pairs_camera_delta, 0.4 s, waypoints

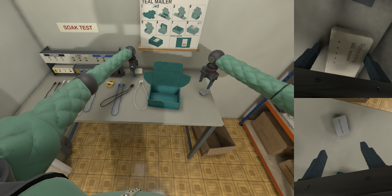R 410 -101 920, 0 66 75, 38 69 -61, 72. L -110 -238 1170, 10 58 81, -2 -81 58, 91. Base. Head 10 48. Camera 736, 0 -66 -75

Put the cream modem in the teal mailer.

R: position x=+1 y=+0 z=+0 rotation rx=-0.1 ry=+0.1 rz=-0.1 | L: position x=+1 y=+0 z=+0 rotation rx=+0.2 ry=+0.0 rz=-0.1 grip=-27 | base forward=+0 left=+0 turn_left=+0.0
